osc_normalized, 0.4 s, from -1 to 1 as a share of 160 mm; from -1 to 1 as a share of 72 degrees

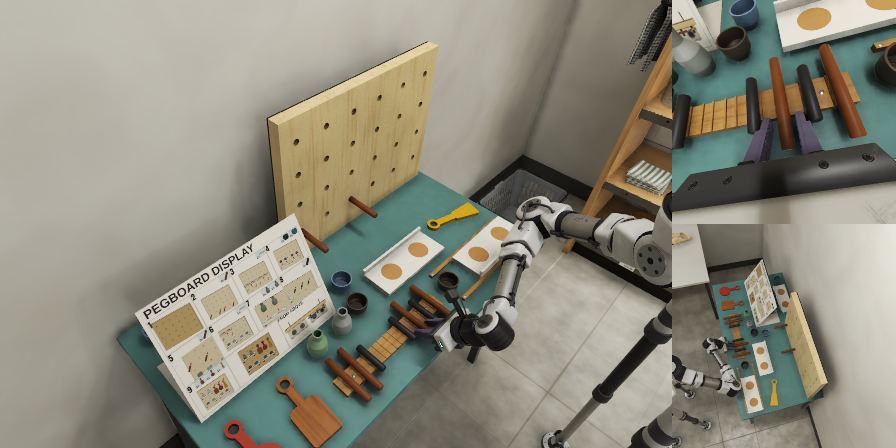R 633 115 764, 68 -19 -70, -27 -96 0, 32. Base. Camera 503 830 1801, 34 -63 -70, -87 -49 1

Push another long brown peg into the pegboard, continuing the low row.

[0.002, 0.000, -0.003, 0.000, 0.000, 0.000, 1.00, 0.000, 0.000, 0.000]
